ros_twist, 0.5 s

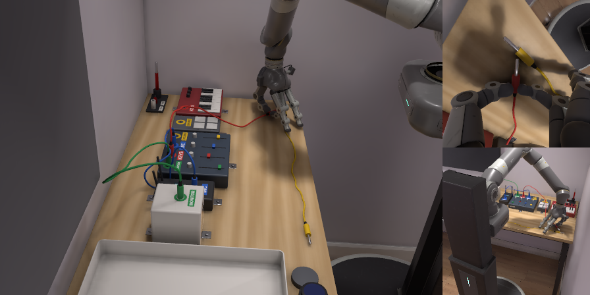R 497 -292 813, -4 4 -100, -75 65 5, 5, tips 0 -17 156, 30 108 169, 0 11 159, -30 111 168. Base. Camera 436 1126 1564, 13 -83 -54, -98 -18 4

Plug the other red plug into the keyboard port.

twist: {linear: {x: 0.000, y: 0.001, z: 0.081}, angular: {x: 0.00, y: 0.00, z: 0.00}}
gripper: {position: 0.000}
thumb: {thumb_x: 0.000, thumb_y: 0.002, thumb_z: 0.000}
index: {index_x: 0.000, index_y: -0.018, index_z: 0.009}
middle: {middle_x: 0.000, middle_y: 0.000, middle_z: 0.000}
ring: {ring_x: 0.000, ring_y: -0.020, ring_z: 0.014}
cmd_vel: {linear: {x: 0.000, y: 0.000}, angular: {z: 0.000}}
